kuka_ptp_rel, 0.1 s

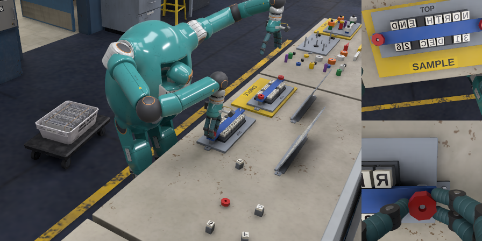R joints 79 38 -58 107 79 -102 156, 411 -56 61, -1 -1 -100, 26 -97 0, 22, tips 0 -20 145, 12 19 146, -12 18 146. L joints -25 93 62 106 -76 114 -73, 276 517 248, 1 0 -100, 3 -100 0, 126, tips 0 75 145, 12 -74 147, -12 -74 147. Torso joints 471. Base. Camera 1284 -1199 954, -58 63 -51, 72 70 4

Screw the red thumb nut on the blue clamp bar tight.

R: PTP_REL {A1 -0.11, A2 -0.02, A3 0.16, A4 -0.10, A5 0.05, A6 -0.01, A7 1.25}
R: GRIP(7.1)
R: SET_thumb({thumb_x 0.0, thumb_y -6.1, thumb_z 2.0})
R: SET_index({index_x 0.0, index_y 5.0, index_z 1.0})
R: SET_middle({middle_x 0.0, middle_y 4.0, middle_z 1.0})
